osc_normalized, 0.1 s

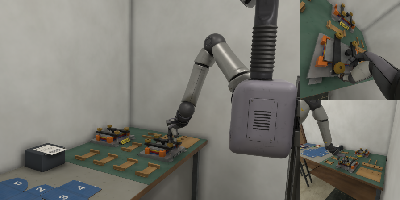R 384 -360 920, 0 0 -100, 63 -78 0, 33, tips 19 15 105, 20 61 105, 5 61 106, -9 33 56. Base. Camera 106 853 1307, 31 -94 -15, -95 -31 2

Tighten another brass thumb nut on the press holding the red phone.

[0.021, 0.025, -0.002, 0.000, 0.000, 0.000, 0.69, 0.000, 0.000, 0.000, 0.000, 0.000, 0.000, 0.000, 0.000, 0.000, 0.000, 0.000, 0.000, 0.001, -0.002, -0.001]
